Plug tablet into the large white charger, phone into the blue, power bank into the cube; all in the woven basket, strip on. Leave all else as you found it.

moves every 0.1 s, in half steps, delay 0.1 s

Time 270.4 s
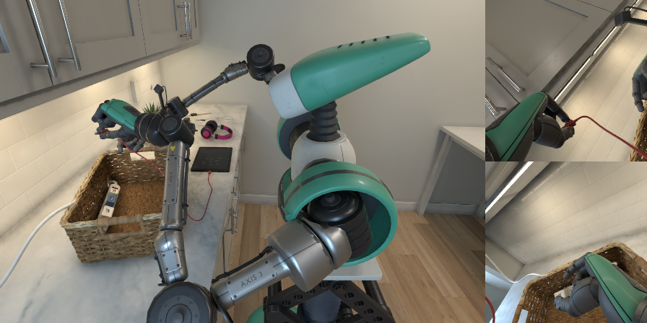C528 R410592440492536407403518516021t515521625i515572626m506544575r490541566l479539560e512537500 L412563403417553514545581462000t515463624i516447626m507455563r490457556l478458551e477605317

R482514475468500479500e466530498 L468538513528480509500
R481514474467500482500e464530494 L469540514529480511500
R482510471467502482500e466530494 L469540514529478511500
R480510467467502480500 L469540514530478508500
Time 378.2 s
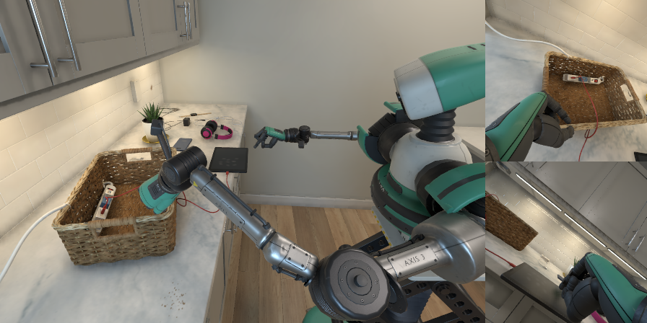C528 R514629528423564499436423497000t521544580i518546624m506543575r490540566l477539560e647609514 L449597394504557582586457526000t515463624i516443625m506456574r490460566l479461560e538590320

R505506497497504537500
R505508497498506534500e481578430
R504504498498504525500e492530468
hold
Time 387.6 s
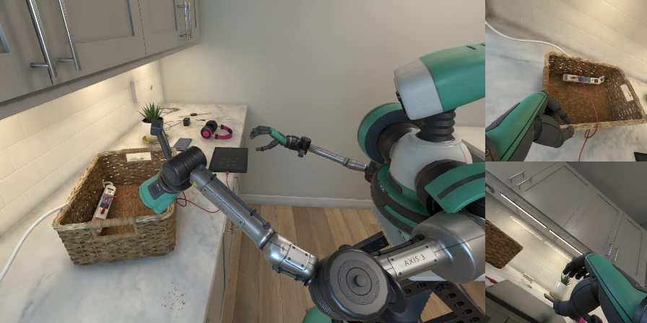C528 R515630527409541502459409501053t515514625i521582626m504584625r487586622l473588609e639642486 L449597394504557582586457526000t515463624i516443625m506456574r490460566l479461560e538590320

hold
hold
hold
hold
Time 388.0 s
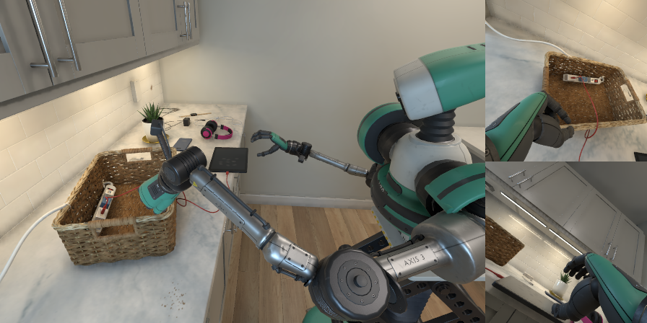C528 R515631527409540502460408501062t515508625i521585625m504586625r487586622l473588609e639642487 L449597394504557582586457526000t515463624i516443625m506456574r490460566l479461560e538590320

R493544503500502515500t500504500i500495500m500494500r500494500l500494500
R482584504500502529500t500510500i500489500m500489500r500489500l500488500
R471588498501502530500t500511500i500489500m500488500r500488500e402546426
R466562498501502522500t500509500i500495500m500495500r500495500l500495500
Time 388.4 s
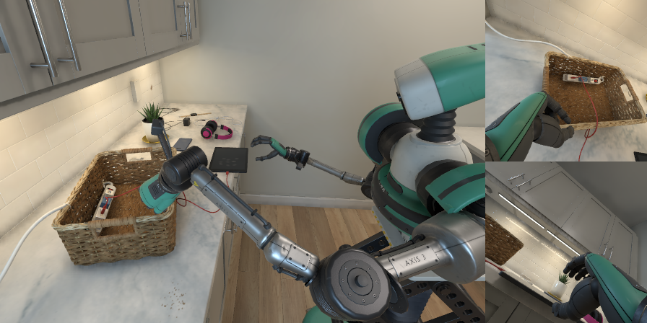C528 R512641527404528503472404501049t515514625i521578626m504578625r487579622l473579609e625651474 L450597394504557582586457526000t515463624i516443625m506456574r490460566l479461560e538590320

R469534499499500512500t500503500i500497500m500497500r500497500l500498500
R470510501500500504500t500502499i500497500
R470500501t501513497i500491498m500495499
R470498501t500501500i500499500m500499500
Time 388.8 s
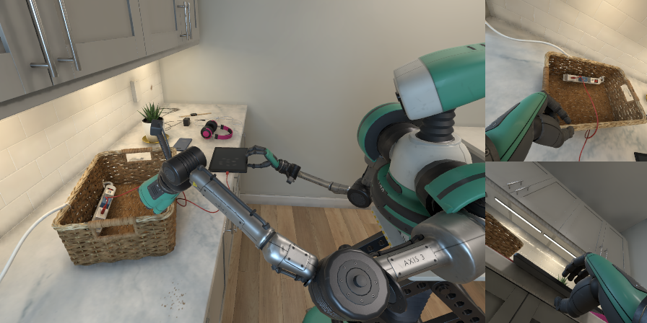C528 R505647527402520503480402501037t515520624i521572626m504573625r487574622l473576609e615651473 L449597394504557582586457526000t515463624i516443625m506456574r490460566l479461560e538590320

R470500503i500502500
R472500502t499494501
R483498501m500501500
hold
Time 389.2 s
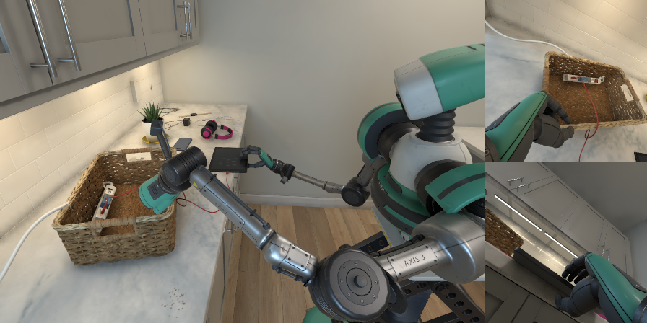C528 R499647527402520503480402501035t515522625i521572625m504572625r487574622l473575609e611651474 L449597394504557582586457526000t515463624i516443625m506456574r490460566l479461560e538590320

hold
hold
R500500500t500505500i500496500m500496500r500495500l500495500
hold
Rt500505500i500496500m500496500r500495500l500495500
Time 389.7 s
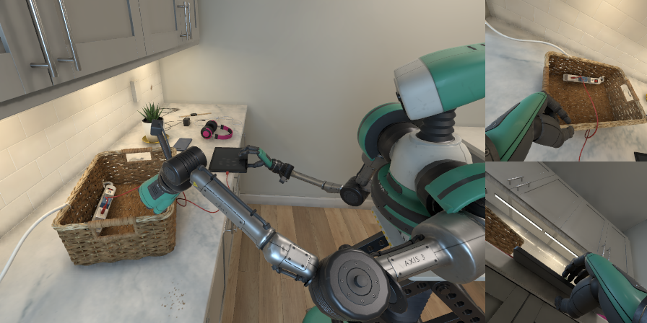C528 R499647527402521503479402501033t515523624i521571625m504571625r487571622l473573609e611651474 L449597394504557582586457526000t515463624i516443625m506456574r490460566l479461560e538590320

Rt500504500i500495500m500495500r500495500l500495500
Rt500504500r500495500l500495500
Rt500504500i500495500m500495500r500495500l500495500
Rt500504500i500495500m500495500r500495500l500495500
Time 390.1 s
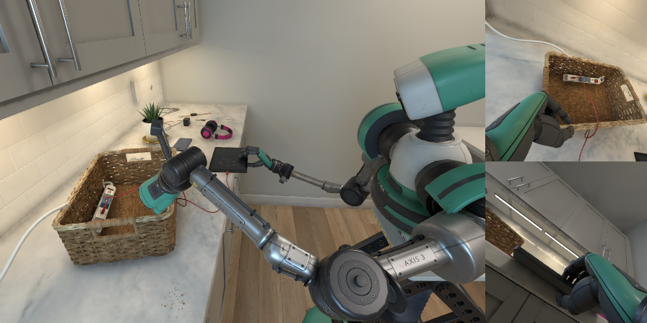C528 R499647527402521503479402501022t515528624i521566625m504566625r487565622l472567609e611651474 L449597394504557582586457526000t515463624i516443625m506456574r490460566l479461560e538590320

Rt500504500i500495500m500495500r500495500l500495500
Rt500504500i500495500m500495500r500495500l500495500
Rt500504500i500495500m500495500r500495500l500495500
Rt500504500i500495500m500495500r500495500l500495500
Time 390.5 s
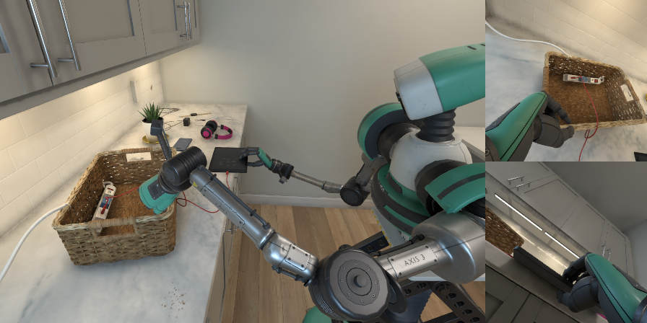C528 R499647527402521503480402501013t515532624i521561625m504560625r487560622l472561609e611651474 L449597394504557582586457526000t515463624i516443625m506456574r490460566l479461560e538590320

Rt500504500i500501500m500501500r500497500l500495500
Rt500505500i500501500r500500499l500495500
Rt500505500r500501499
Rt500505500
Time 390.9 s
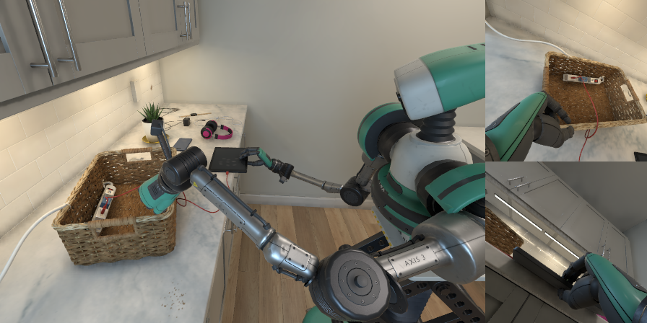C528 R499647527402520503480402501008t515537625i521560626m504560626r487558622l472555609e611651474 L449597394504557582586457526000t515463624i516443625m506456574r490460566l479461560e538590320

Rt502520491i499487495m500493497r501497499l501500500
Rt505539476i499476489m501487494r501494498
Rt509550459i498468482m501483491r501491497l501499499
Rt509549461m501484492l500498499
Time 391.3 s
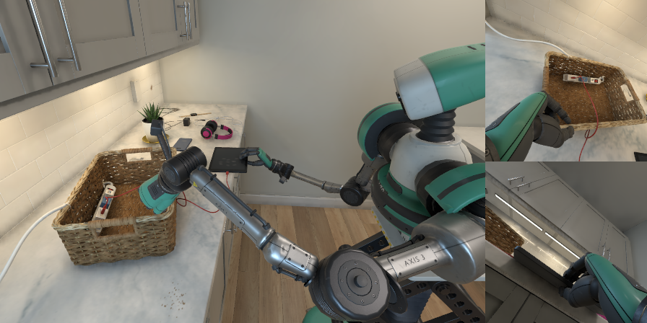C528 R499647527402521503479402500002t515541623i518558625m504558625r487558621l472555610e611651474 L449597394504557582586457526000t515463624i516443625m506456574r490460566l479461560e538590320

Rr501492497l501496499
Rt509548462
Rl500497499
R500498500497500499500l500499499
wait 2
Ri498470484m500485493l500497499
Re488504484
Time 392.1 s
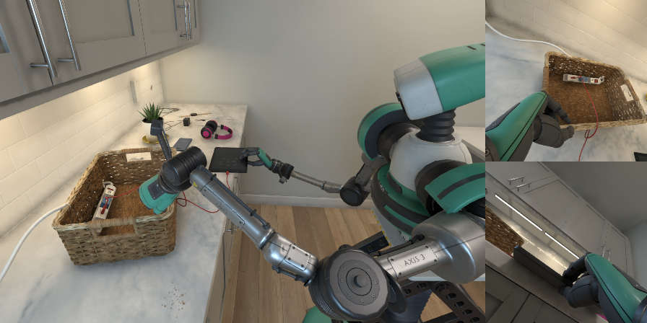C528 R499647527402520504480402500002t516541623i521557625m505558624r488557621l473555609e611651474 L449597394504557582586457526000t515463624i516443625m506456574r490460566l479461560e538590320

R502500499e473504471
Re469504466
R498490501497500495500
R494466501498500486500
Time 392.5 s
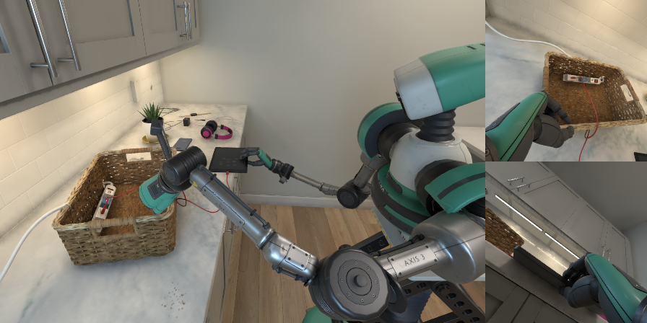C528 R499647527402520503480402500002t516540623i521557625m503558624r488557621l472554609e606651469 L449597394504557582586457526000t515463624i516443625m506456574r490460566l479461560e538590320

R492446502496500478500
R488438499497500475500
R484436499498500477500e536486554
R479436499498500477500
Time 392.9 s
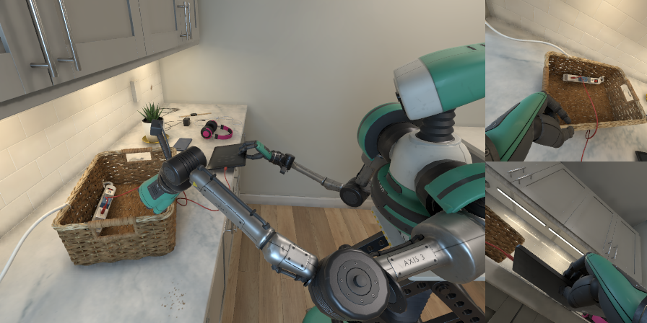C528 R497639528406533503467406501001t516541623i521557625m502557624r488556621l472554609e612651474 L449597394504557582586457526000t515463624i516443625m506456574r490460566l479461560e538590320

R475440498498500477500
R471442500498502477500t507548463i498469482l500498500
R470442501497502475500
R468442497497500475500
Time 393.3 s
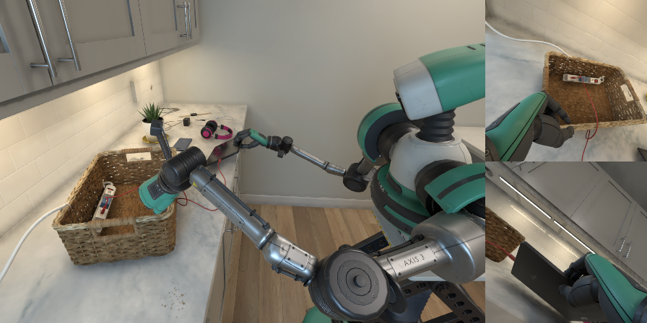C528 R491626528414551504449414501001t517542623i521558626m502557625r488556621l472554609e620638500 L449597394504557582586457526000t515463624i516443625m506456574r490460566l479461560e538590320

R467442495497498475500t507547464l499500500
R466442498498500472500
R468440502497502470500t506546465i498466481
R473440504498502472500
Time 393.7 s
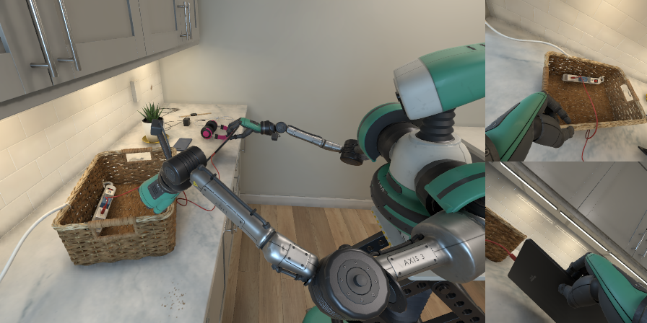C528 R484616527427568502432427501000t518543622i521560626m502557625r488555621l472554609e613623514 L449597394504557582586457526000t515463624i516443625m506456574r490460566l479461560e538590320

R482434504498502477500t504544467i498464480m503485492l500499499
R493424503498502481500i498463478r500495498l501500500
R503416501500502487500
R510414498500500491500
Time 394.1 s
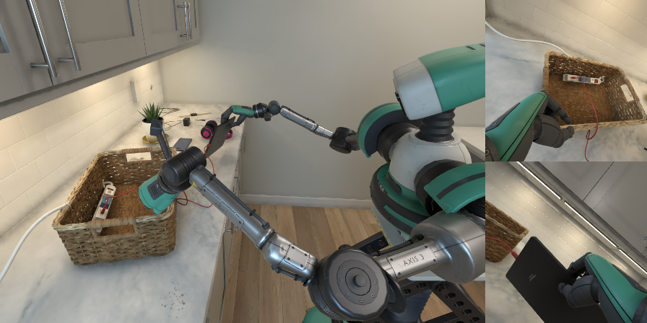C528 R481603528440580502420440503000t520544622i521561626m507557625r488554620l472554609e605611520 L449597394504557582586457526000t515463624i516443625m506456574r490460566l479461560e538590320

R512416497499500494500t501543468i497464479r501495498l501499500
R514416498499500494500
R515416500499500494500
R515416500499500494500
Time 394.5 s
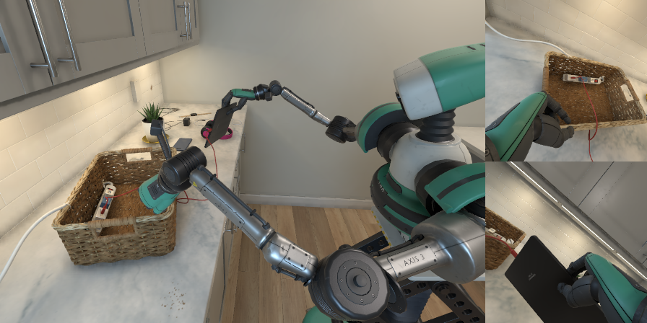C528 R483586528445583502417445503000t520544622i522561626m508557625r488554621l473553609e601601523 L449597394504557582586457526000t515463624i516443625m506456574r490460566l479461560e538590320

R514418498500500496500
R515418500500500496500
R513432499498500496500t500543468l500501500
R506460499499500498500
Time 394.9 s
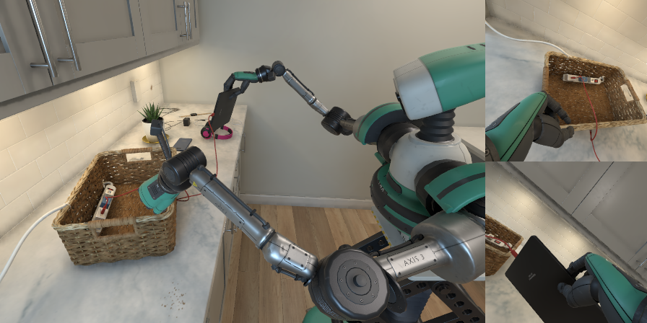C528 R485570528449586502414449503000t520544622i522561626m508557625r488554621l473553609e595594523 L449597394504557582586457526000t515463624i516443625m506456574r490460566l479461560e538590320

hold
Rt499543469m497484491l500499499
hold
hold
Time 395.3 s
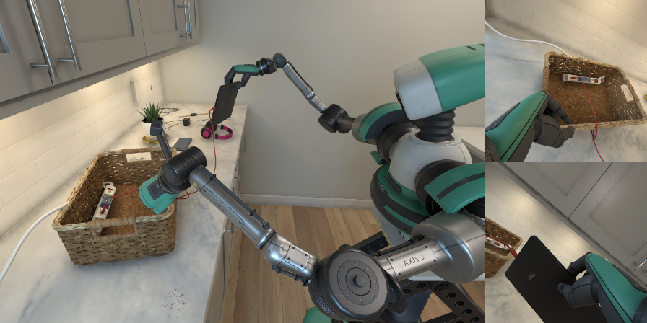C528 R486567528450587502414450503000t519544622i521561626m503557625r488554621l473554609e594593523 L449597394504557582586457526000t515463624i516443625m506456574r490460566l479461560e538590320

hold
Ri497463478r501495498
hold
Rt499542469m505485491
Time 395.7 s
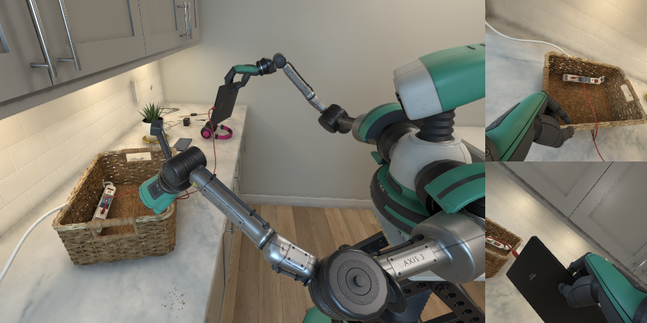C528 R486567528450586502414450503000t519544622i521561626m500556624r488553621l473553608e594593523 L449597394504557582586457526000t515463624i516443625m506456574r490460566l479461560e538590320

hold
hold
Rm499485491
hold
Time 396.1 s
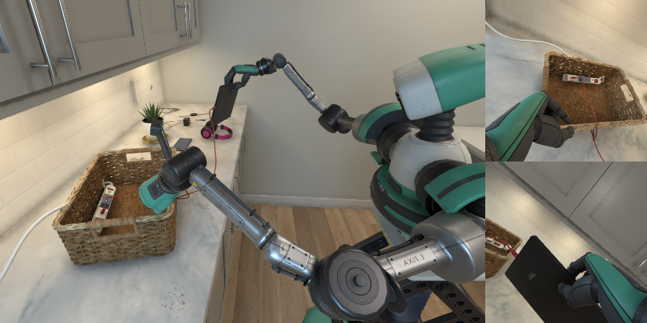C528 R486567528450586502414450503000t519544622i522560626m508557625r488553621l473553608e594593523 L449597394504557582586457526000t515463624i516443625m506456574r490460566l479461560e538590320

hold
R482496466500494500500
R461496434502488499500t498543469l501499500
R448496416504486498500
